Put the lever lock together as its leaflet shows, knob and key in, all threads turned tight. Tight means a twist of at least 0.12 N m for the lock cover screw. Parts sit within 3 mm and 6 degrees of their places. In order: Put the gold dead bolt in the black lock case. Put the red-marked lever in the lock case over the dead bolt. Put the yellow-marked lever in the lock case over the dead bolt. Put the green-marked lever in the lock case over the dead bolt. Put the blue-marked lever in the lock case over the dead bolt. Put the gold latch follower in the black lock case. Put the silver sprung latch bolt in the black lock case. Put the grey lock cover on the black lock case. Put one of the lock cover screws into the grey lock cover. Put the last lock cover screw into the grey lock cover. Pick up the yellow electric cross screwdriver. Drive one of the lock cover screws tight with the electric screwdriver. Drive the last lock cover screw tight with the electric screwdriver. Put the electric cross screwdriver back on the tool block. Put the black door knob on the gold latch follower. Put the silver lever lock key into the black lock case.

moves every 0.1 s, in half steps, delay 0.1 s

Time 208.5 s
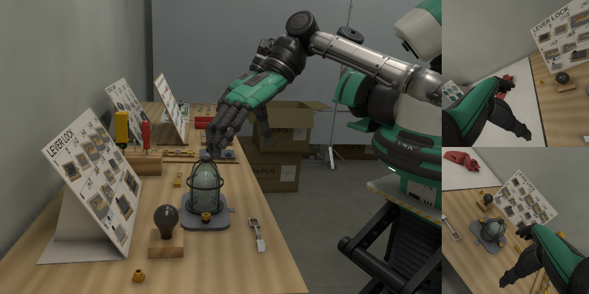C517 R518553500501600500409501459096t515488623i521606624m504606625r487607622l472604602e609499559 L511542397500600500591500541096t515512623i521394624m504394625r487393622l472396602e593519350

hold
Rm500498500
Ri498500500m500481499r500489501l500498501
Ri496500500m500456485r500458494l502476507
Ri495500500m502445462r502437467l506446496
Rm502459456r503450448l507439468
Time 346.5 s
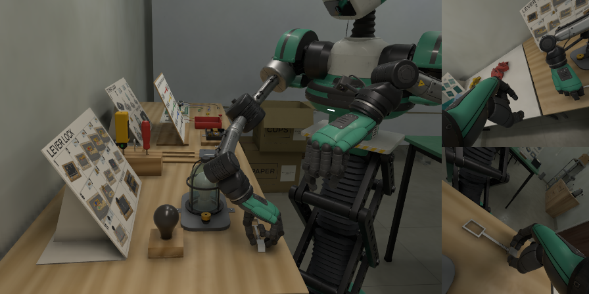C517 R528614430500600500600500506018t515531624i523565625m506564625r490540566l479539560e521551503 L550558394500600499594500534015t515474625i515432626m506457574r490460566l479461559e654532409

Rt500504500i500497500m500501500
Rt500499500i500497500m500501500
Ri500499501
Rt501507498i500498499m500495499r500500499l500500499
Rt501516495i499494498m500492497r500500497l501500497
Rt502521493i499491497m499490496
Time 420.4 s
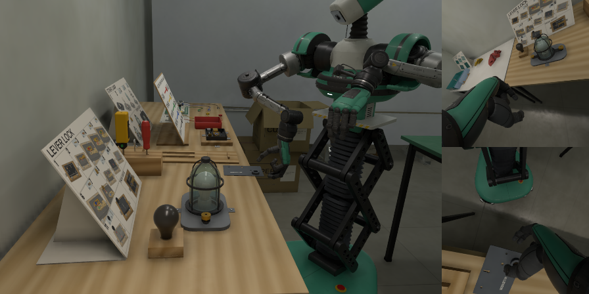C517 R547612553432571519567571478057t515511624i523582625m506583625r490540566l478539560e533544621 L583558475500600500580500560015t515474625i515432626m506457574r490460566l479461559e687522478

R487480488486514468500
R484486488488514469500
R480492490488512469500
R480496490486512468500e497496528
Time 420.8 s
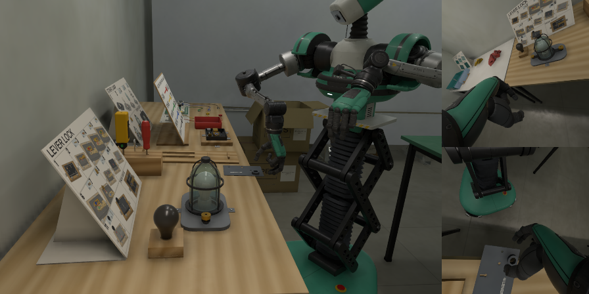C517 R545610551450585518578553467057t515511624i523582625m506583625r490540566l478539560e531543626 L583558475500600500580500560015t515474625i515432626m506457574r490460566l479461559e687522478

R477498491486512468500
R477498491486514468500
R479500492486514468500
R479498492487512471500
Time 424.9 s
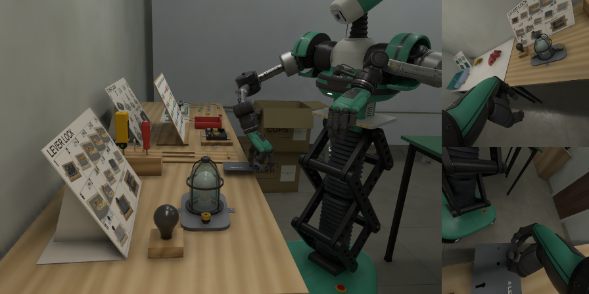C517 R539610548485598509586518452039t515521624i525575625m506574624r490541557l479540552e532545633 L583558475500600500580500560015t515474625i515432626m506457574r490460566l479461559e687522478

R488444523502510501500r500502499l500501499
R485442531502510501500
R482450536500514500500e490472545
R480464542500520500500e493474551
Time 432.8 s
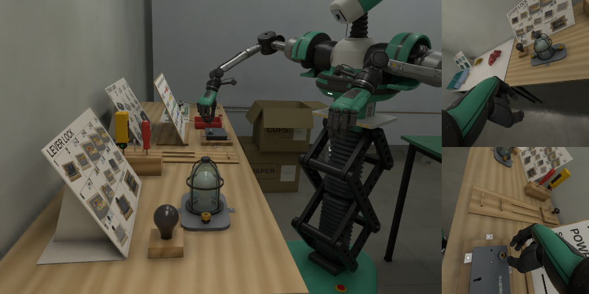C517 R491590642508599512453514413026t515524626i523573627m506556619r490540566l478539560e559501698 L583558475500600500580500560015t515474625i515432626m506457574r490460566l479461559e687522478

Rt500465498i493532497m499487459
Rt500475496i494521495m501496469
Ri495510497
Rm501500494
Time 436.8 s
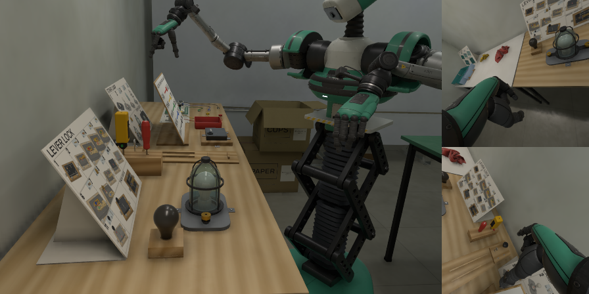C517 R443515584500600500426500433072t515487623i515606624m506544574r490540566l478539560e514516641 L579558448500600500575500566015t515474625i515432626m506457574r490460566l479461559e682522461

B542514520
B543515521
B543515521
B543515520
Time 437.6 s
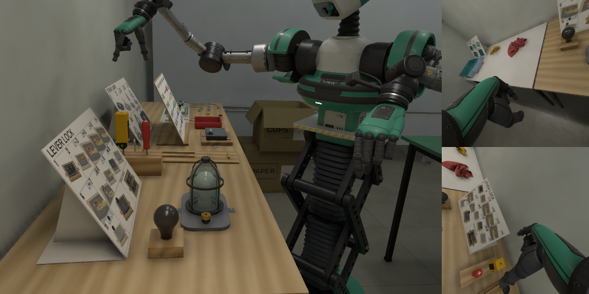C517 R426515529500600500434500425072t515487623i515606624m506544574r490540566l478539560e489516594 L577559410500600500566500575015t515474625i515432626m506457574r490460566l479461559e678522435

B532511516
B529510514
B525509512
B521507510
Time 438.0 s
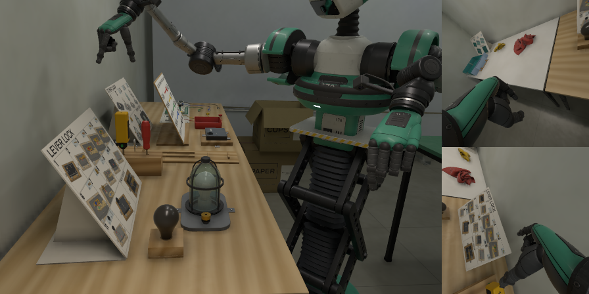C517 R422515511500600500437500422072t515487623i515606624m506544574r490540566l478539560e483516581 L577558398500600500564500577015t515474625i515432626m506457574r490460566l479461559e678522428

B516505508
B512504506
B507502503
hold
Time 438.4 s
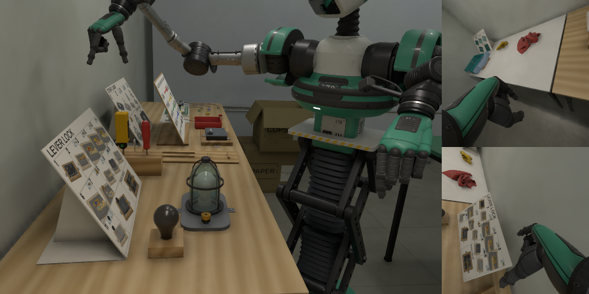C517 R420515501500600500439500421072t515487623i515606624m506544574r490540566l478539560e480516570 L577559391500600500562500579015t515474625i515432626m506457574r490460566l479461559e677522422

hold
hold
hold
hold
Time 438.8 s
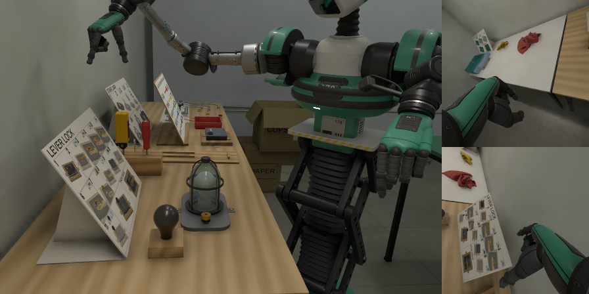C517 R420515501500600500439500421072t515487623i515606624m506544574r490540566l478539560e479516570 L577558392500600500562500579015t515474625i515432626m506457574r490460566l479461559e677522422

hold
hold
hold
hold
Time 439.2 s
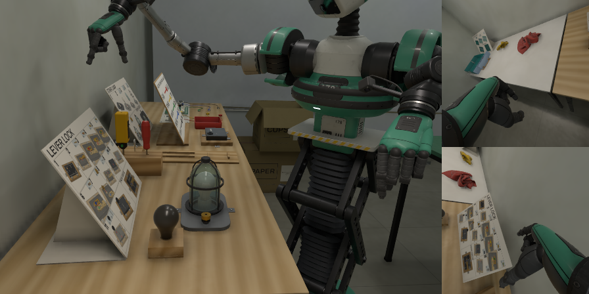C517 R420515501500600500439500421072t515487623i515606624m506544574r490540566l478539560e479516570 L577558391500600500562500579015t515474625i515432626m506457574r490460566l479461559e677522422

hold
R499518522500510500500t500507502i500492502
R496540546500520500500t500513502i500486502
R496554568499526502500t500515500i499484497
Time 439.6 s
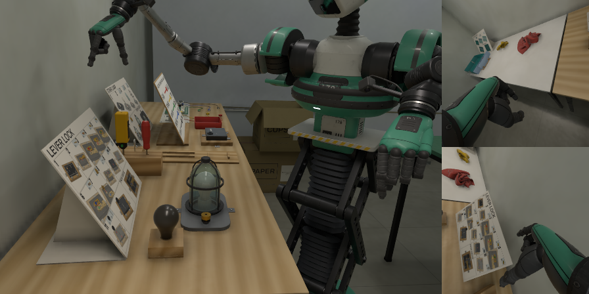C517 R420518504500600500435500424066t515491624i515601625m506544574r490540566l478539560e480516572 L577559391500600500562500579015t515474625i515432626m506457574r490460566l479461559e677522422

R496562578499530502500t500511498i500488494
R497564579499532502500t500508493i500490486e571396600
R497566579499534502500t500510486i501489485e570406574
R496568581499534502500t501510485i501490490e562428551
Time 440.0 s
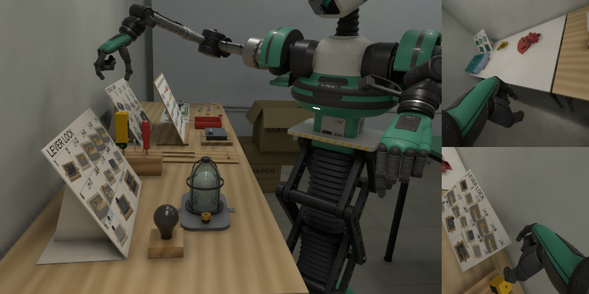C517 R418531520499600500420499440040t515507620i515581615m506544574r490540566l478539560e491503594 L577558392500600500562500579015t515474625i515432626m506457574r490460566l479461559e677522422

R495568583499534502500t501511489i501490496
R497574584500534500500t501512495i501490500
R496570581500534500500t501510498i501494499
R497568579500534500500t501510499i501494499
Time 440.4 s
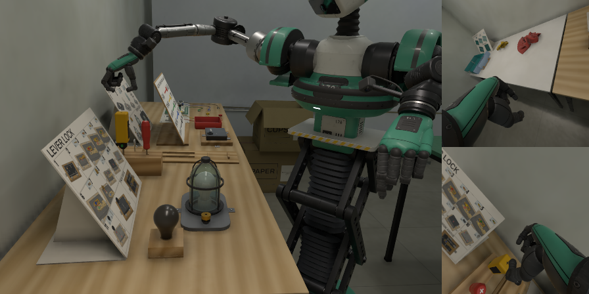C517 R417546537498600500407498462019t516522607i517569608m506544574r490540566l478539560e503490603 L577558391500600500562500579015t515474625i515432626m506457574r490460566l479461559e677522422

R497568579500534503500
R497570579500534503500t500499500i500499500
R497570579502534501500t500497499i501495499m500500499r500501499l501500499
R496568578502534501500t500499500i500499500m501500500r500501500l501500500
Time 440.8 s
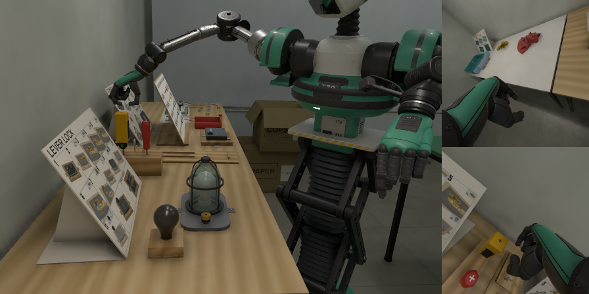C517 R417561554497600500401497487012t517527606i518565607m506544574r490540566l478539560e507486605 L577558392500600500562500579015t515474625i515432626m506457574r490460566l479461559e677522422

R495566575502534501500t501503500m500500501
R496568571499532502500t500504501m500500501
R497570569499528502500t500502499i500497499m500500499r500500499
R497574566502528501500t500501500i500500501m500500499r500499500
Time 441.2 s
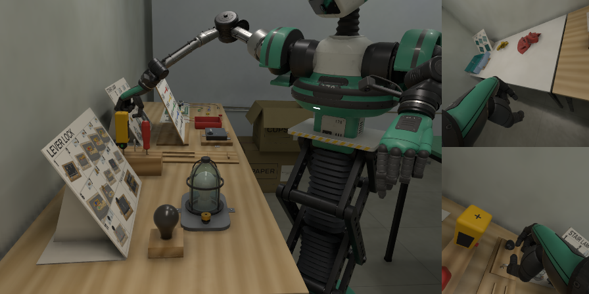C517 R415576570496600500401496511009t517529607i518564607m506543574r490541566l479539560e506487604 L577558392500600500562500579015t515474625i515432626m506457574r490460566l479461559e677522422

R497576566502528501500t500502499i500498500
R497580566502528501500t500500501i500501501m500500501
R498578565500528503500i500501500
R498572555500524503500
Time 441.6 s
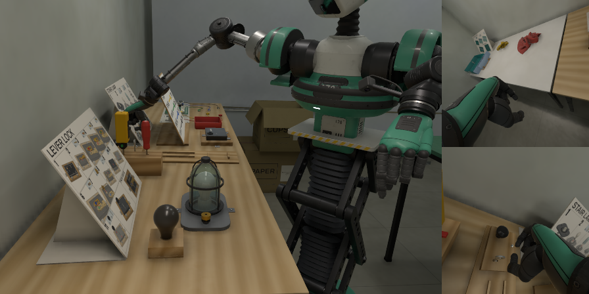C517 R414592584496600502405496531008t517531606i518563608m506543574r490540566l479539560e502493603 L577558392500600500562500579015t515474625i515432626m506457574r490460566l479461559e677522422

R499562543502520501500
R499552526
R499540512500504500500
R500522503
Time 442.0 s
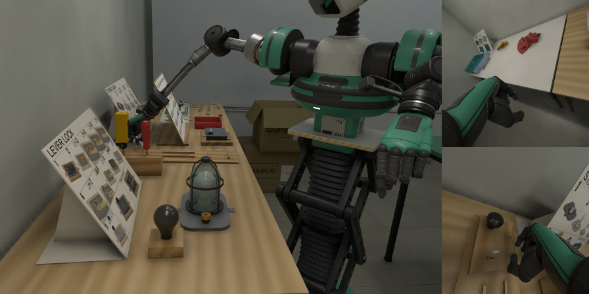C517 R414606592495600502409495542009t517530607i518564608m506543574r490540566l479539560e497501601 L577558392500600500562500579015t515474625i515432626m506457574r490460566l479461559e677522422

hold
hold
hold
R501512506
R502526511
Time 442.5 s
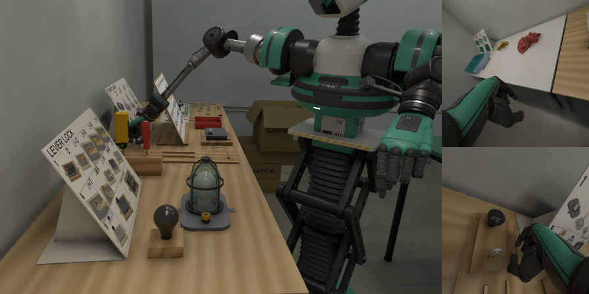C517 R414607592495600502409495542009t517530607i518564608m506543574r490540566l479539560e497502600 L577558392500600500562500579015t515474625i515432626m506457574r490460566l479461559e677522422

R501520508
R500506503
hold
hold
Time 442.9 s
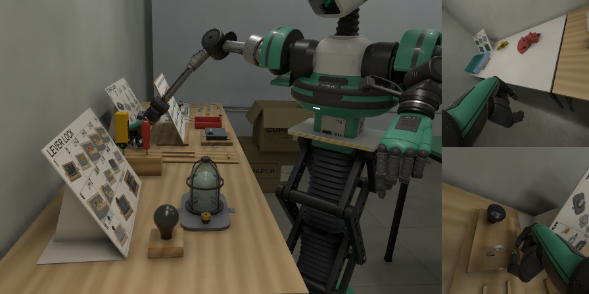C517 R414611594495600502409495542009t517530607i518564608m506543574r490540566l479539560e496504600 L577558392500600500562500579015t515474625i515432626m506457574r490460566l479461559e677522422

R502500501
R500500503
hold
hold
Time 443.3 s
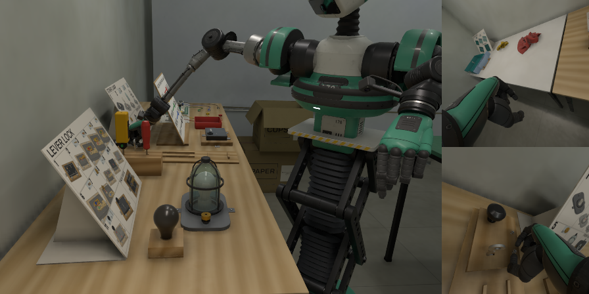C517 R414611594495600502409495542009t517530607i518564608m506543574r490540566l479539560e496504600 L577558392500600500562500579015t515474625i515432626m506457574r490460566l479461559e677522422

hold
Rt500505499i500495500
hold
Ri500495500
Rt500502500i500495500
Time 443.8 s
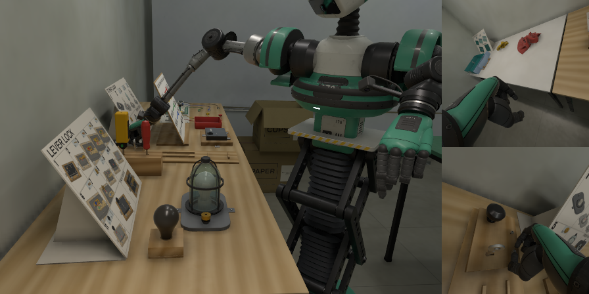C517 R414611594495600502409495542003t517534606i518560608m506543574r490540566l479539560e496504600 L577558392500600500562500579015t515474625i515432626m506457574r490460566l479461559e677522422

Ri501495500
Rt500501500i501495500
Rt500502500i501495499
Rt500499500i500499500
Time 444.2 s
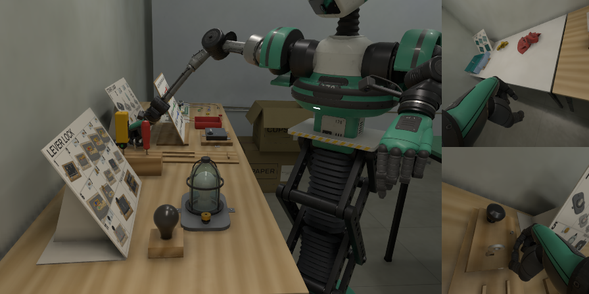C517 R414611594495600502409495542000t517535607i519554608m506543574r490540566l479539560e496504600 L577558392500600500562500579015t515474625i515432626m506457574r490460566l479461559e677522422

Rt500501498i500498498m500500499r500501499l500500499
Rt501503497i501497497m500500497r500500497l500500497
R504486501
R509460501t501504498i501496498m500500497r500500497l500500497
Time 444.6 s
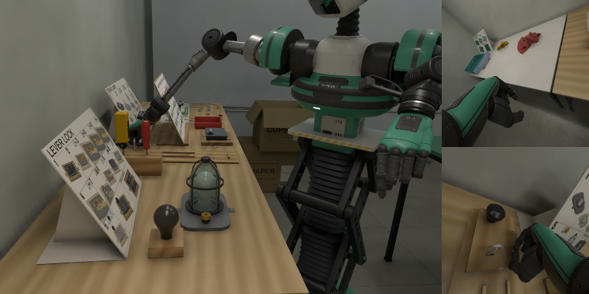C517 R414610594495600502409495542000t518535606i520554607m506543572r490540564l479539557e496503600 L577558392500600500562500579015t515474625i515432626m506457574r490460566l479461559e677522422

R525448503500506500500i500496499m500500497r500500497l500500498
R547460507500516500500m500500497r500500497l500501498
R569478507500526500500m500500497r500500497l500501498
R587492508500534500500
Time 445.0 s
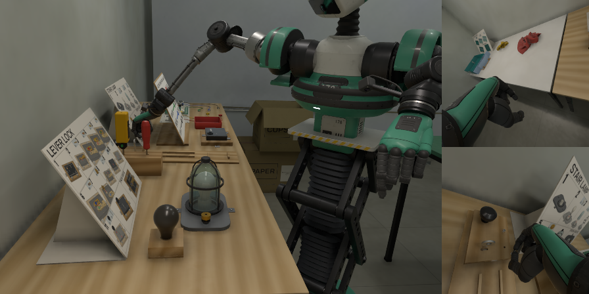C517 R424601596495600503414494552000t518535606i519554608m507544568r490540560l479540554e502494604 L577558392500600500562500579015t515474625i515432626m506457574r490460566l479461559e677522422

R601498510500538500500m500500497r500501498l500501498e535474520
R605498511500538497500e536476518
R605498511500536497500
R607498512501538498500t500504499m500501499r499501499
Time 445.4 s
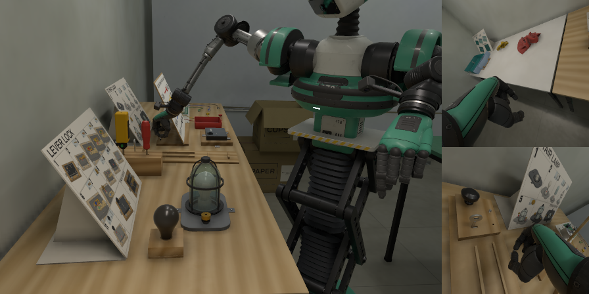C517 R445601598496600504431494572000t518535606i519554608m507544565r491541558l478541553e510489608 L577559392500600500562500579015t515474625i515432626m506457574r490460566l479461559e677522422

R604498516500538500500
R601498520498538499500
R593498535500538497500
R586498552500538497500
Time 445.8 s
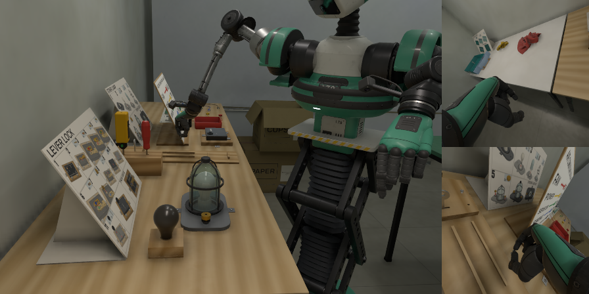C517 R464600601496600504451494587000t518535606i519554608m507544565r490541558l478541553e514485609 L577558391500600500562500579015t515474625i515432626m506457574r490460566l479461559e677522422

R577498567500538497500
R571498576501538498500r500501500
R568498580501536498500t500503499
R567496582500536500500i501497498m500500501e537482507
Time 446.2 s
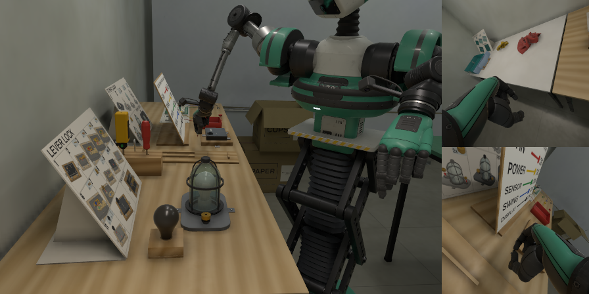C517 R480600616498600505476494597000t518535606i519554608m507544565r490542558l478541553e521480610 L577558392500600500562500579015t515474625i515432626m506457574r490460566l479461559e677522422

R567496582500536500500m500500502r500500501l501499501e537484507
R566496579501536498500r500500502l501499502e531486505
R560496570501536498500m500499502
R548498557500532500500
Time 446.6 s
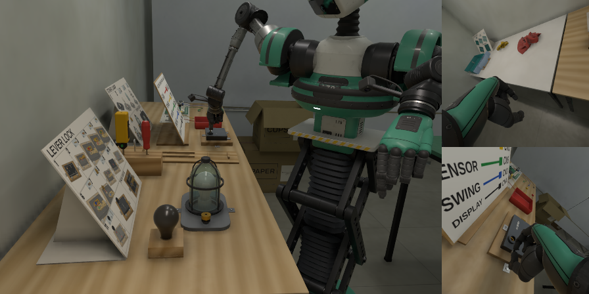C517 R496599635500600505506495600000t517535607i519554608m507544567r490542560l479540554e529477612 L577558392500600500562500579015t515474625i515432626m506457574r490460566l479461559e677522422

R535506544500524500500
R523516529
R513516517
R505508506t500503498
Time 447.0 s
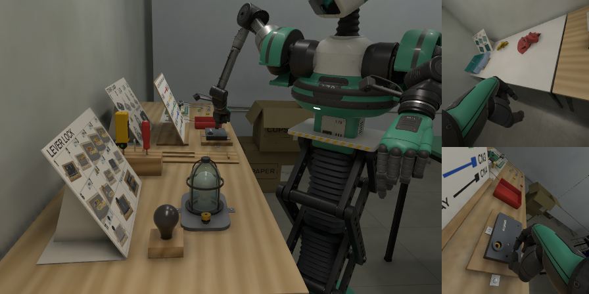C517 R501601642500600505517495598000t517535607i519554608m507543568r490542560l479540554e530477612 L577558392500600500562500579015t515474625i515432626m506457574r490460566l479461559e677522422

hold
Rt500504498m500501499
Rr500500499l500500499
R498502499496500502500
